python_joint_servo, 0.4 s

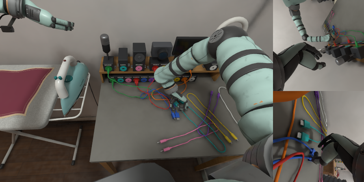R joints 91 47 -136 80 152 -97 173, 357 -351 25, -47 21 -86, -54 -84 8, 10, tips 14 24 91, 15 56 92, 6 37 62. L joints 84 32 -32 47 147 -100 -101, 637 47 380, 53 -66 -53, 78 63 0, 20, tips 13 -23 105, 18 -55 105, 4 -56 105. Torso joints 267. Base. Head -19 46. Camera 122 -26 607, 57 -22 -79, -32 -95 3
right.servo_j([1.588, 0.820, -2.369, 1.393, 2.660, -1.690, 3.012])
right.gripper.move(0.010)
right.move_thumb(0.014, 0.024, 0.091)
right.move_index(0.015, 0.056, 0.092)
right.move_middle(0.006, 0.037, 0.062)
left.servo_j([1.461, 0.557, -0.554, 0.814, 2.566, -1.749, -1.765])
left.gripper.move(0.020)
left.move_thumb(0.013, -0.023, 0.105)
left.move_index(0.018, -0.055, 0.105)
left.move_middle(0.004, -0.056, 0.105)
torso.move(0.267)
base.move(0.000, 0.000, 0.000)
head.move(-0.332, 0.811)

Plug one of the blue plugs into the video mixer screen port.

right.servo_j([1.534, 0.785, -2.358, 1.341, 2.637, -1.669, 2.990])
right.move_thumb(0.014, 0.025, 0.090)
right.move_middle(0.005, 0.037, 0.062)
left.move_index(0.018, -0.056, 0.106)
